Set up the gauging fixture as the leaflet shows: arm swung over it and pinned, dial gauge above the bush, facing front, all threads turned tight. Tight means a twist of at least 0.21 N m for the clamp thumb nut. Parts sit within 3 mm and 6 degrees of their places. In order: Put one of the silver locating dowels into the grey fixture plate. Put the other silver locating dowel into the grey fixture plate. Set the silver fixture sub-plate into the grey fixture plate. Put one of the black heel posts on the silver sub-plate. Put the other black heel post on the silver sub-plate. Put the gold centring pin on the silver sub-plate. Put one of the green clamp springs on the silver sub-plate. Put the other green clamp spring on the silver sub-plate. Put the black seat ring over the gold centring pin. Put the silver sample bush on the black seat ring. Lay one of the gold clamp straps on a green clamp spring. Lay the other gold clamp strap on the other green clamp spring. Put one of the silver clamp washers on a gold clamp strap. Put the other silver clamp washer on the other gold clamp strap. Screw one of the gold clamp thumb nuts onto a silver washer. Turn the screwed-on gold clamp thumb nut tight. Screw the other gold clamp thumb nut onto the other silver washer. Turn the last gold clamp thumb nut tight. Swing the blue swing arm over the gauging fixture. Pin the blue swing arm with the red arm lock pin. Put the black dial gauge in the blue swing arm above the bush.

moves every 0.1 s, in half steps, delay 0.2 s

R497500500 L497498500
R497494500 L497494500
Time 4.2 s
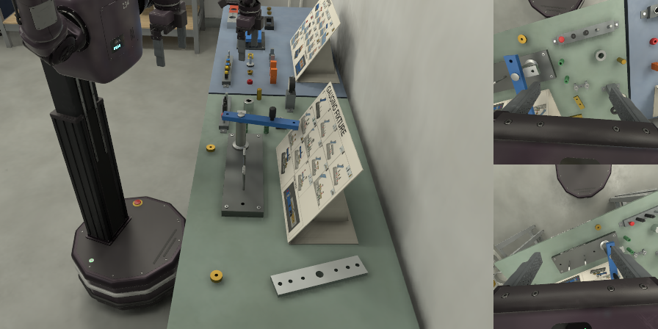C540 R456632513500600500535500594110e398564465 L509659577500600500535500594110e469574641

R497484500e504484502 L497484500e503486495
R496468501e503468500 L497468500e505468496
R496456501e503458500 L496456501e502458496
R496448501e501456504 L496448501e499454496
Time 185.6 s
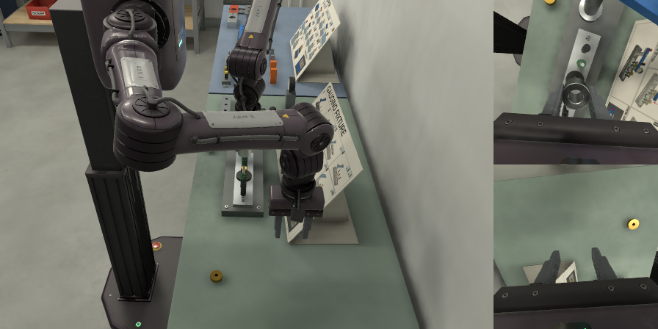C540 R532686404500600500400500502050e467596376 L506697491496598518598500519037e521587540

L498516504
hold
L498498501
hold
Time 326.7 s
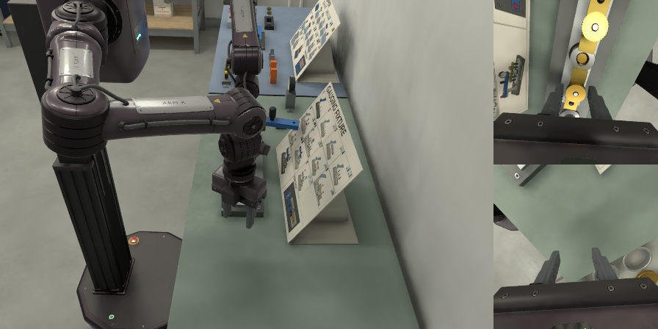C540 R502685413500600500586500448050e439596383 L506703503500600500406500466038e498595566

L498498501502390499500
L497498503500390500500
L497500503500390500500
L498500501500392500500
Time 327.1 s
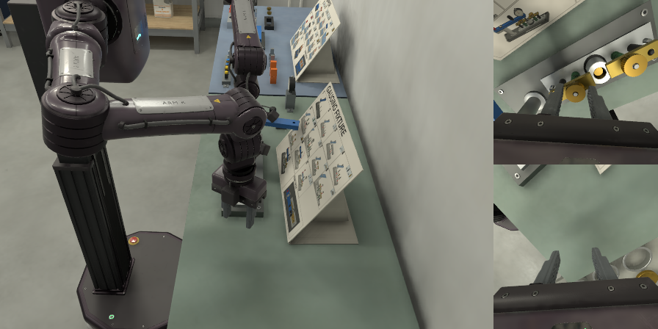C540 R502685413500600500586500448050e439596383 L507703503500600500462500407038e497603569

L498498501500392500500e496522501
L497498503500390500500e500500497
L497498503502390499500
L497498503500392500500e501500494
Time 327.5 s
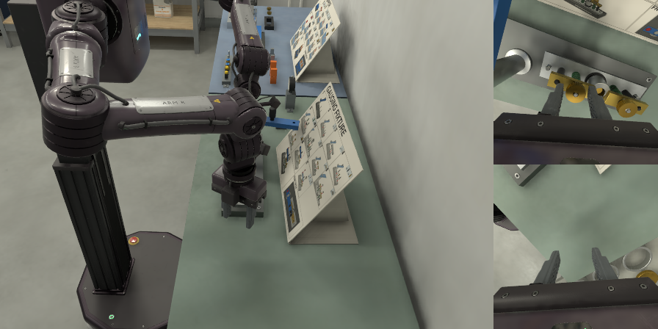C540 R502685414500600500586500448050e439596383 L507703502499600500543500410038e497608571

L497500503500392500500e501496494
L498498501500390500500e501500494
L496500501500390500500e501500494
L498498501500390500500e499504498
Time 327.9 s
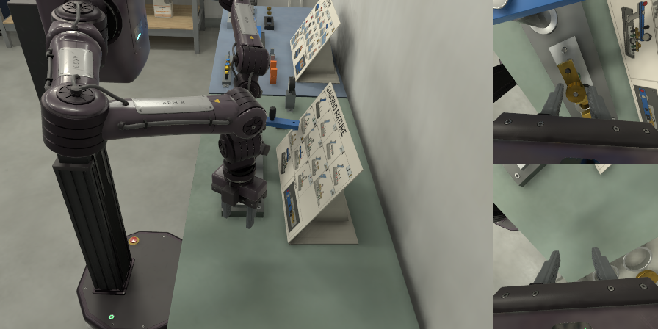C540 R502685413500600500586500448050e439596383 L507703503500600500596500471038e497608571

L498498501500390500500e500496497
L498500504500390500500
L497498503500392500500e500500497
L497500503500396500462
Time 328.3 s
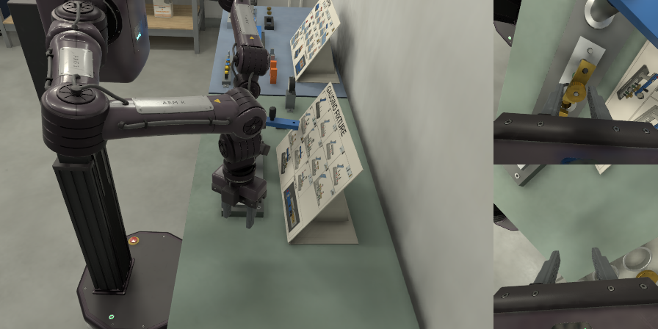C540 R502685413500600500586500448050e439596383 L507703502500600500585500552038e496608571

L498498501500426500500e499506496
L498500504500458500500
L498498501500482500500
hold
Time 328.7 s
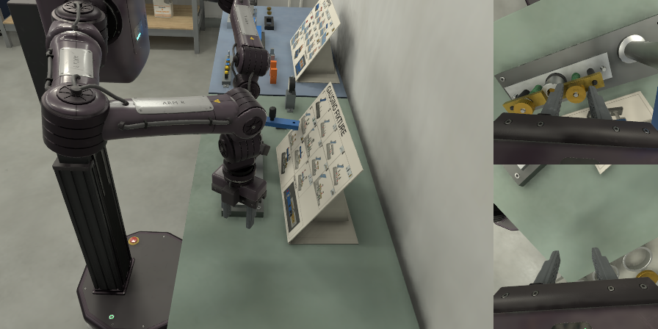C540 R502685413500600500586500448050e439596383 L507703503500600500536500593034e496609571

hold
hold
hold
L497498503500534500500
L497498503500568500500
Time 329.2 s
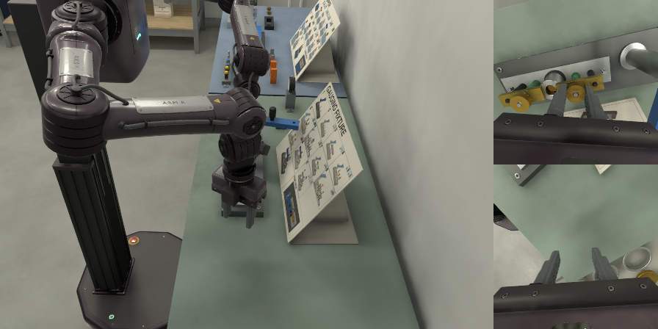C540 R502685414500600500586500448050e439596383 L507703502500600500532500595027e496609571

L497498503500580500500
L497498503500582500500
L497498503500582500500e504474489
L497498503500582500500
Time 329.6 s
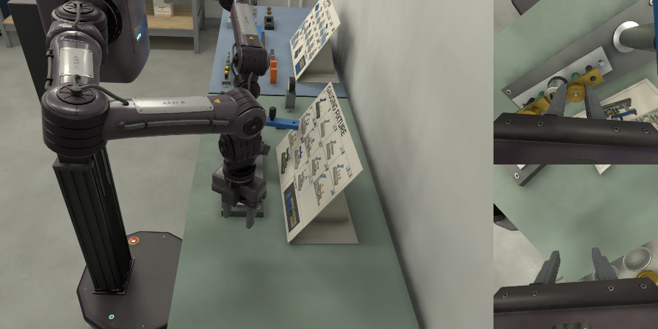C540 R502685413500600500586500448050e439596383 L507703502500600500572500569027e497606570

L497498503500580500500
L497498503500580500500e503476487
L497498503500580500500
L497498503500582500500
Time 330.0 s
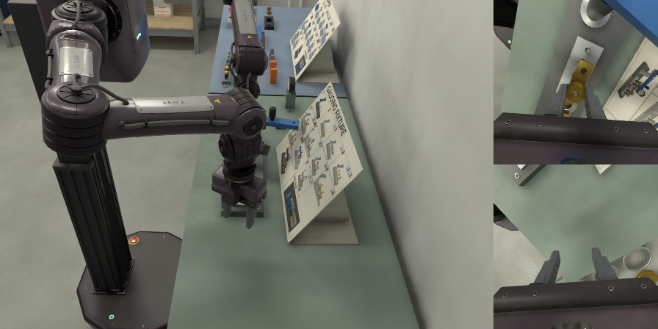C540 R502685413500600500586500448050e439595383 L507703502500600500599500514027e498600568

L497498503500582500500e502472480
L497498503500580500500
L497498503500580500500
L497498503500582500500
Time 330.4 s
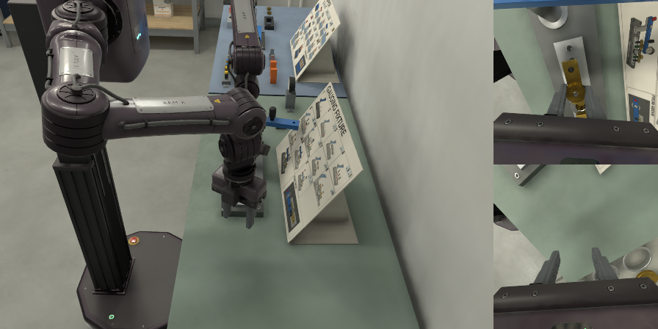C540 R502685414500600500586500448050e439596383 L507703502500600500589500454027e498594565

L497498503500582500500e498474478
L497498503500580500500
L497498503500580500500
L497498503500580500500e495472475
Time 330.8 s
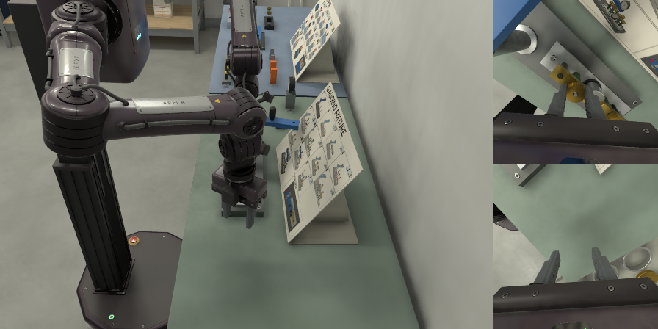C540 R502685413500600500586500448050e438596383 L507703502500600500545500411027e498588561

L497498503500580500500
L497498503500580500500
L497498503500582500500e498494491
L497498503500582500500e500502500
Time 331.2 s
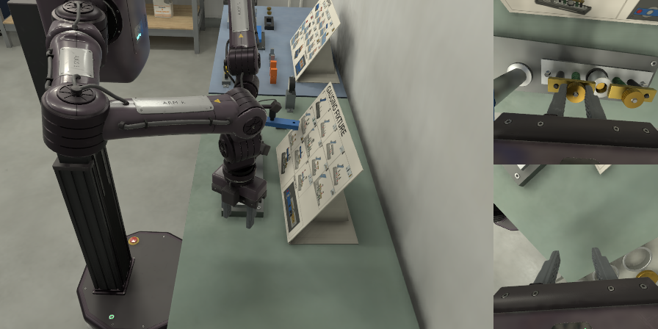C540 R502685413500600500586500448050e439596383 L507703502500600500485500401027e497583557

L497498503500580500500e499500496
L497498503500582500500e500502497
L497498503500582500500e500502497
L497496503500578500500e500506497
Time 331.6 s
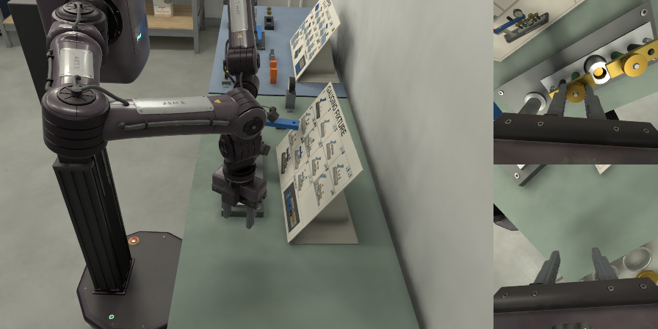C540 R502685414500600500586500448050e438596383 L507703502500600500431500428027e497583557

L497496503500560500500
L497496503500540500500
L497496503500530500500e499498496
L497496503500528500500e501508502
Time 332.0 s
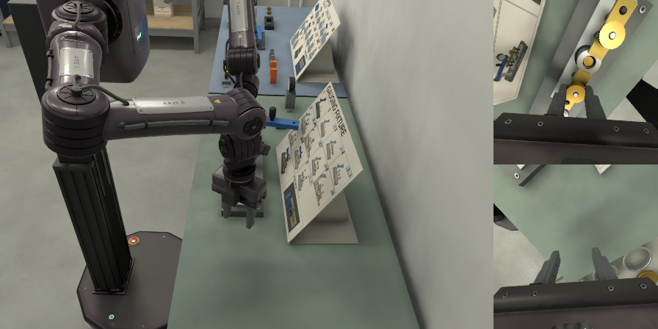C540 R502685413500600500586500448050e439596383 L507703502500600500405500469027e497582557

L497496503500530500500e501508502
L497496503500530500500
L497498503500492500500
hold
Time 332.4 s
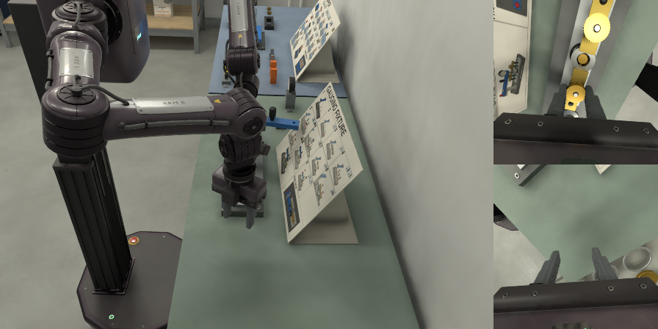C540 R502685413500600500586500448050e438596383 L507703502500600500401500490027e497583557

hold
hold
hold
L497498503500516500500
L497498503500534500500
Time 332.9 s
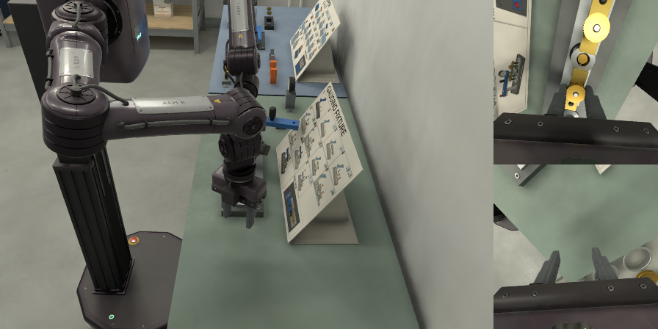C540 R502685413500600500586500448050e438596383 L507703502500600500401500484027e497584558

L497498503500544500500e499498496
L497498503500544500500
L497498503500528500500
L497498503500512500500
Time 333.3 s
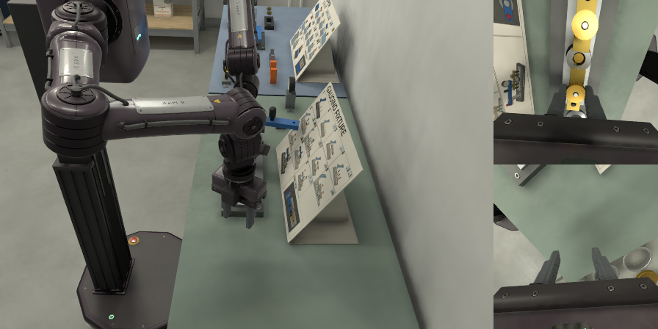C540 R502685413500600500586500448050e439596383 L507703502500600500400500508027e497583557

hold
hold
hold
hold
hold
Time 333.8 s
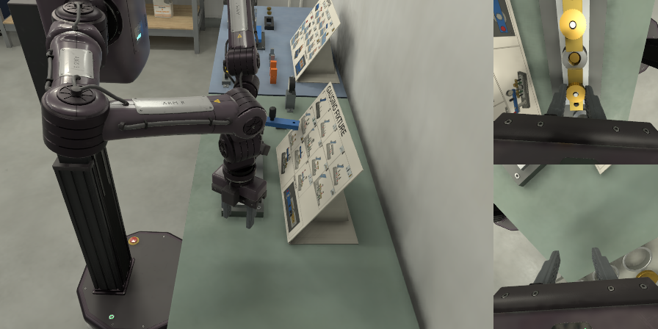C540 R502685413500600500586500448050e439596383 L507703502500600500401500515027e497582557

hold
L495498504500526500500e501504502
L495498504500546500500e502506506
L495498504500534500500
L497498503500516500500
hold
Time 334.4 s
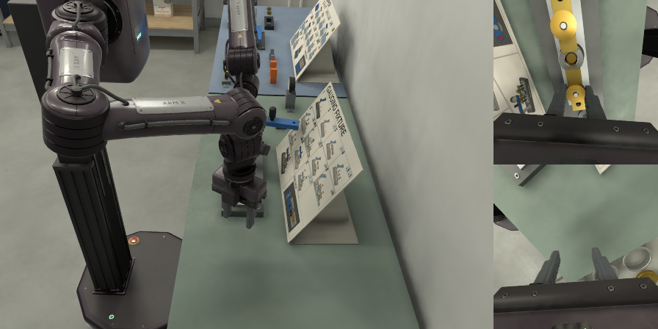C540 R502685413500600500586500448050e439596383 L507703502500600500406500533027e497583557

hold
L497498503500504500511
hold
hold
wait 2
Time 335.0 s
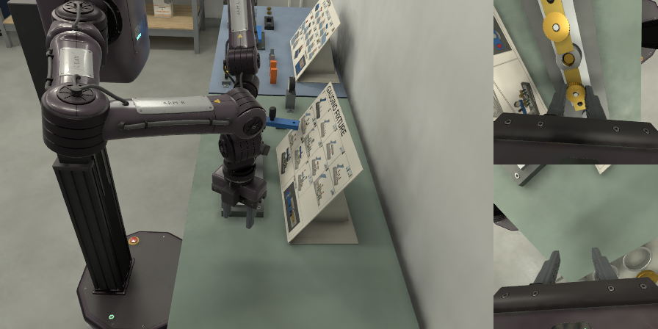C540 R502685413500600500586500448050e439596383 L507703502500600500407500535027e497583557

L497498503
L497494503
L498482501
L500468503500498500496
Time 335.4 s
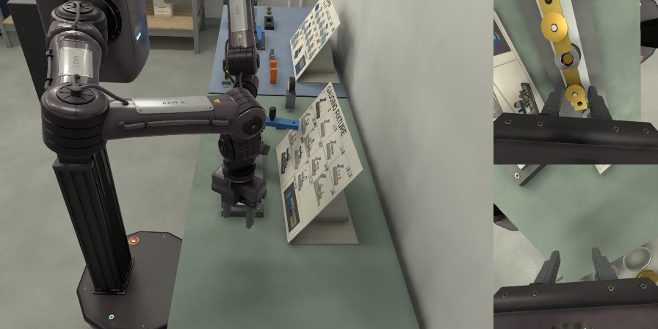C540 R502685414500600500586500448050e439596383 L506703503500600500407500537038e497582557

L498462504500494500500
L495462509500490500500
L494462518500482500500
L492462525499474498500
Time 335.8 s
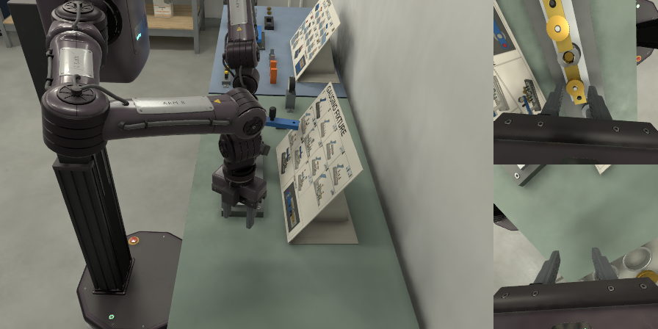C540 R502685413500600500586500448050e439596383 L506696503500600500406500534034e496578560

L490468537500464500500
R499498506500500500486 L487474544500456500500
R501496520500504500500 L487480550500450500500
R505494540500512500500 L485484551500444500500
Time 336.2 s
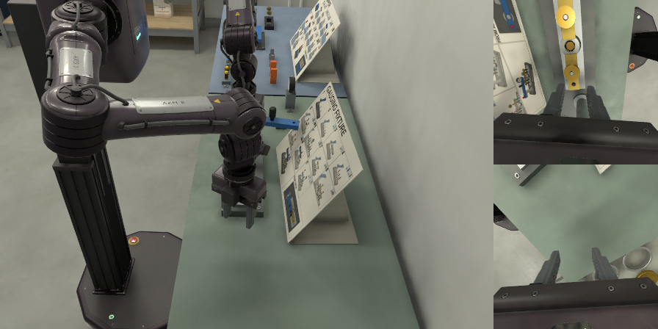C540 R502685414500600500586500448050e439596383 L505689509500600500401500512034e496574570

R514490567500522500500 L485488554500438500500
R520488590500530500500e570500525 L485492554500438500500
R523488609500538500500e586484535 L485496554500438500500
R524486616499546498500e594468544 L485498554500438500500
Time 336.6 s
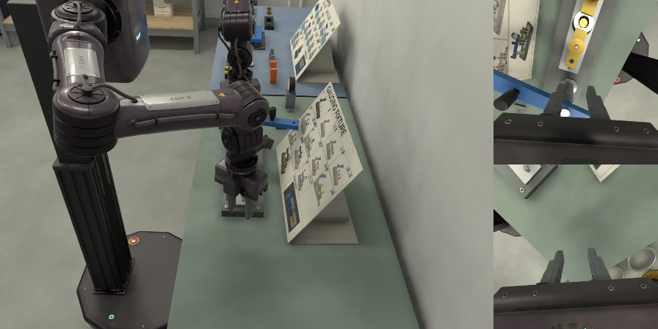C540 R505683424500600500579500438036e448596386 L502686520501600500405501468034e495575583

R525484617499550498500 L484498553500438500500
R524486616500550500500 L482500554500438500500
R522488614501550502500 L482502554500438500500
R524486613500550500500 L484502553500438500500
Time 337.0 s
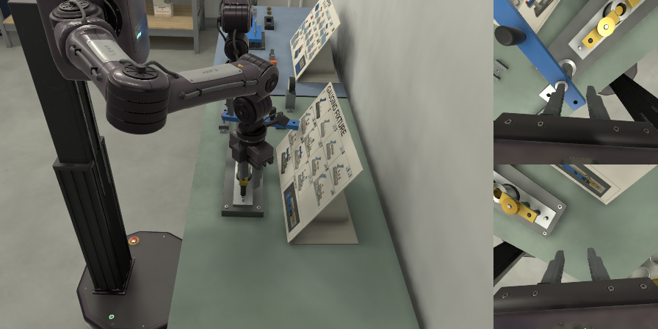C540 R510681449500600499553499415036e467593398 L499686531501600500431500428034e492577595

R522486614500548500500e580414602 L485504554500438500500e476508549
R524486616502548499500e572398614 L485506554500438500500
R530480613499552498500e558446610 L484506553500438500500
R525486617500552500500e548480611 L483510551501438502500
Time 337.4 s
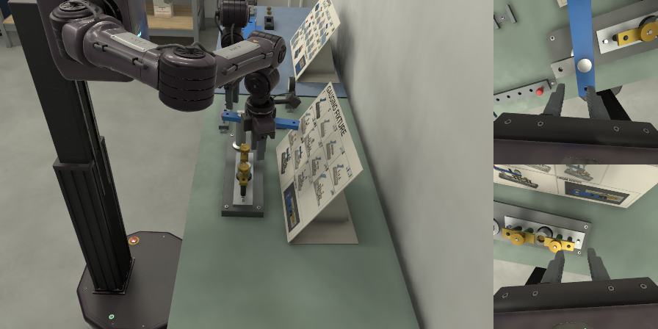C540 R516679474499600499519500402036e484581418 L496687543500600500472500404034e486579607

R524488613500550500500e538492609 L486512548500438500500
R525488612500548497500e530508605 L484514547500438500500e464530551
R523490611502548499500e521504610 L486518546502438499500e463540549
R522492607502548499500e512502615 L486522546502438499500
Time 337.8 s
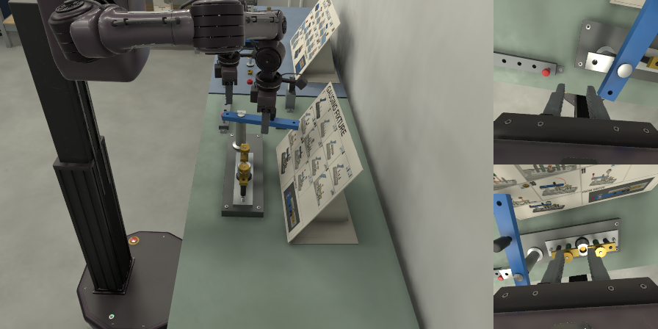C540 R522676500499600499480499402036e492580442 L493689554500600500519500402034e478584618

R520494596502542499500e505512603 L486528543500438500500
R516500578500534500500 L487532537500438500500
R510506552500524500500 L489534530500438500500
R506508529502516499500 L492534525500438500500
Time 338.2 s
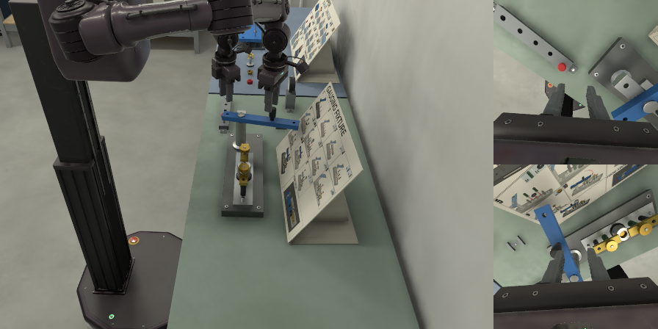C540 R527675523499600499449499414036e494581464 L490695565500600500563500422034e470590626

R503506510 L493534516501440502500
L493534511501442502500e498516504
L495530507502448499500e500516500
L497526505502456499500e502514499
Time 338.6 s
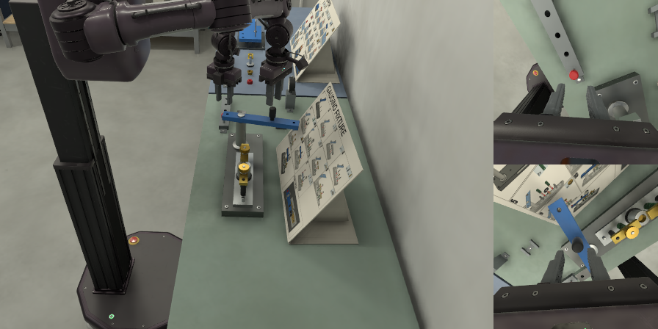C540 R528676530499600500441499420036e493584468 L488703570499600500591501459034e467595629

R496498498 L497522503500464500500e503512497
L497518500500472500500e503510500
L497512500500482500500e503508497
L499508498500490500500
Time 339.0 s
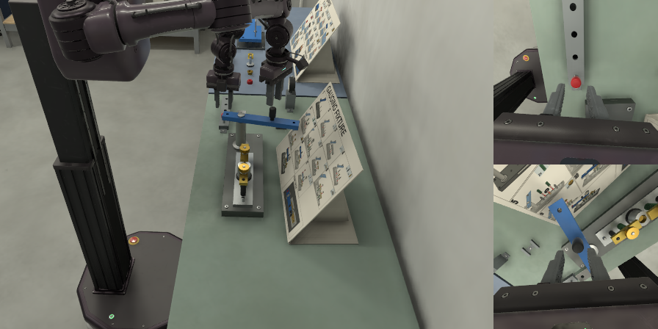C540 R528676530499600500441499419036e493583468 L488709571499600500599501490034e467598628

hold
hold
hold
hold
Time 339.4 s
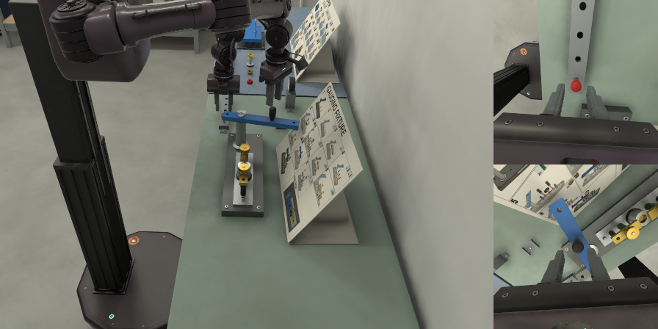C540 R528676530499600500441499419036e493583468 L488711571499600500600501497034e468599628

hold
R496498495 L497498497
R496498493 L498498494
R496498493
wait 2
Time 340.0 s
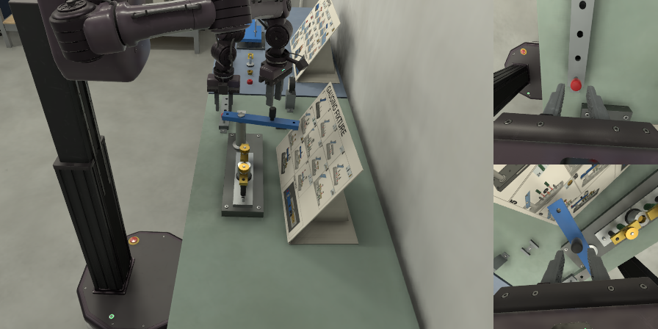C540 R528676529499600500441499419036e493583467 L488711571499600500600501497034e468599628

hold
R497516497
R496534495
R496538495
R496532495500500500464
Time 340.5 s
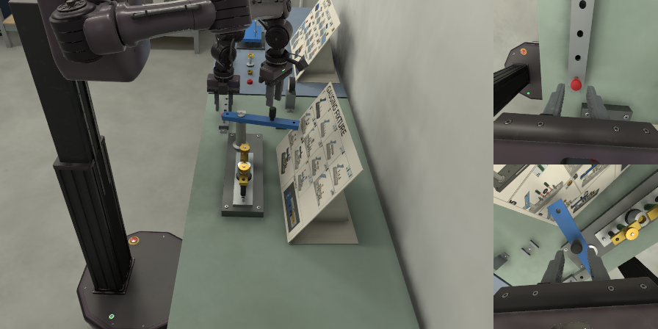C540 R528679529499600500441499419036e494586468 L488711571499600500600501497034e468599628

R496520495
R497508497
R497500497
hold
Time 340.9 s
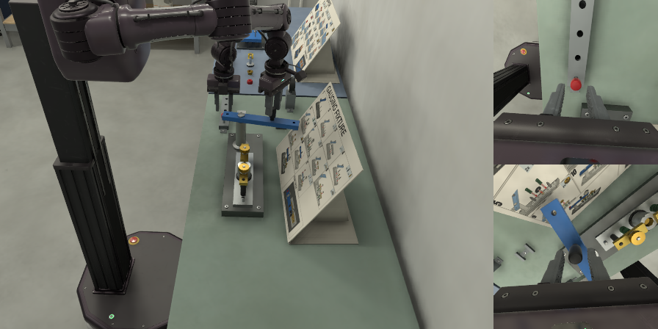C540 R528685528499600500441499419036e494589468 L488711571499600500600501497034e468599628

hold
hold
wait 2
R495498491502508499500
R493498482500518497500
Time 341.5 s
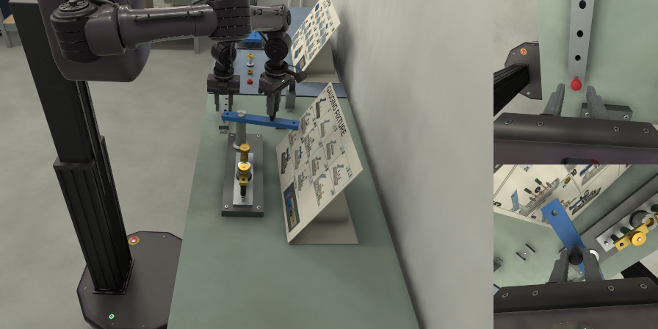C540 R528685528499600500441499419021e494588468 L488711571499600500600501497034e468599628

R489498475500526497500
R486498470500532500500
R483498467500538500500e503500469
R478498464500544500500e502488467
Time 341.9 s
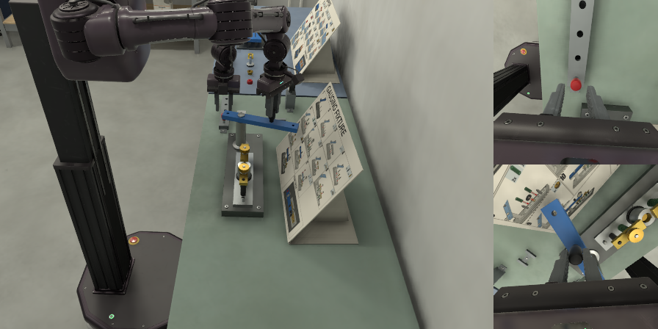C540 R527685525500600500429500430021e495589462 L488711571499600500600501497034e468599628

R472498463500548500500e500494466
R469498463500548500500e499500459
R463498465501550502500e498496460
R460498468501552502500e497494466
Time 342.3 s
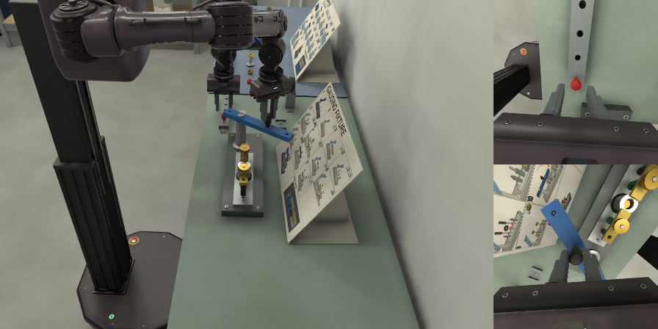C540 R523685517501600499409500459021e495588453 L488711571499600500600501497034e468599628

R458498472500552500500e497502469
R457498476500550500500e497500474
R458498481500546500500e496492480
R459498485498542501500e498494488 L499498498
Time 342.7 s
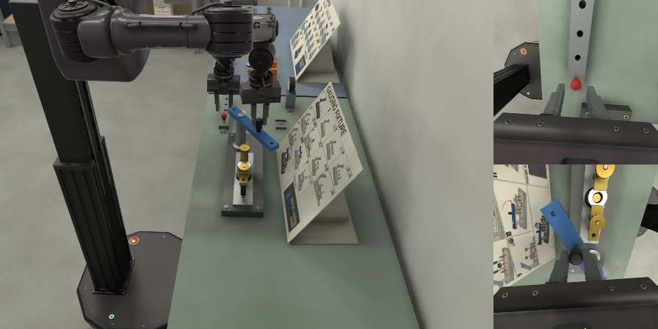C540 R515685511500600500400500499021e494587445 L488711571499600500600501497034e468599628

R461498488498538501500
R465498493498534501500
R472498495500526500500e499498496
R478498495500518500500e499484508
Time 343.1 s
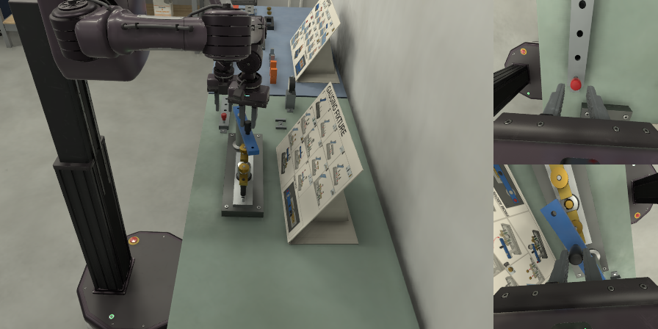C540 R507685509500600500405500531021e493588441 L488711571499600500600501497034e468598628

R482498497498512501500e501488510
R487498497498508501513e501498504
R490498498500504500500e500500500
hold
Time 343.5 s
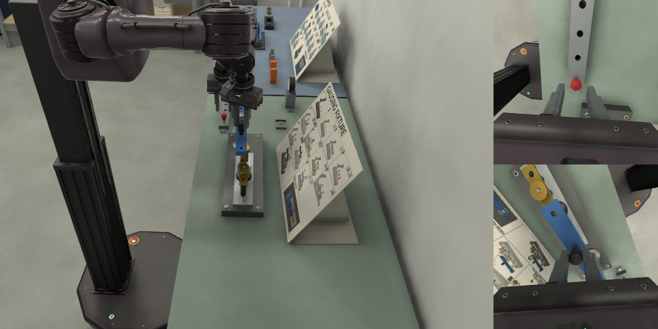C540 R503685509500600500411500545021e493586442 L488711571499600500600501497034e468598628

R495498497498500501500
hold
hold
R499500498
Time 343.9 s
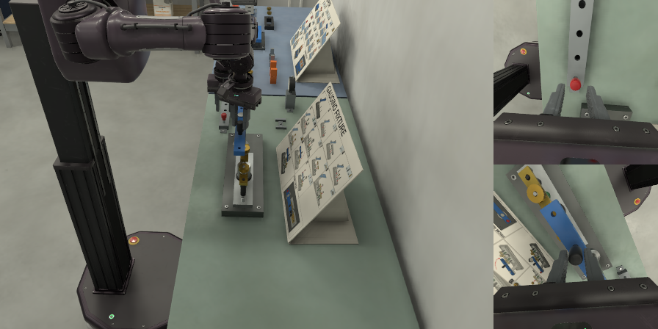C540 R502685508500600500411500546034e493585442 L488711571499600500600501497034e468599628

hold
hold
hold
hold
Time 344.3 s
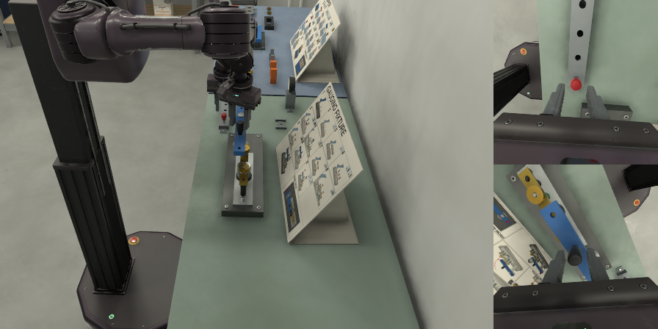C540 R502685508500600500411500546034e493586442 L488711571499600500600501497034e468599628

L497512500
L499528498
L499532498500498497500
L499528498500498497466
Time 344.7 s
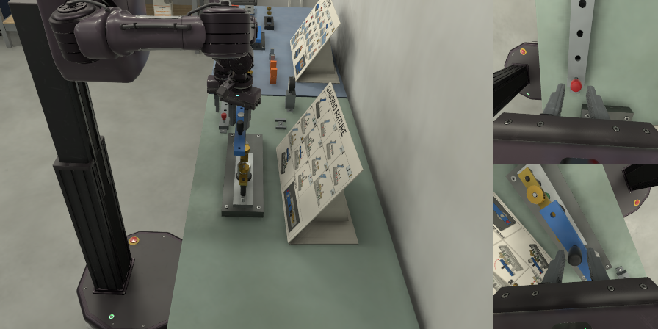C540 R502685508500600500411500546034e493586442 L488714571499600500600501497034e469600627

L499516498
L496506498
hold
hold
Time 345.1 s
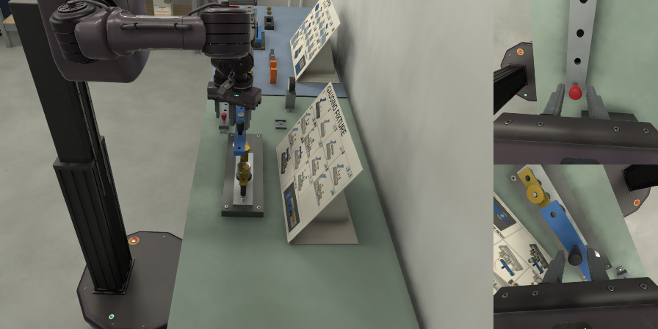C540 R503685508500600499411500546034e493585442 L488718571500600500600500498034e470602626

L499498498
hold
hold
hold
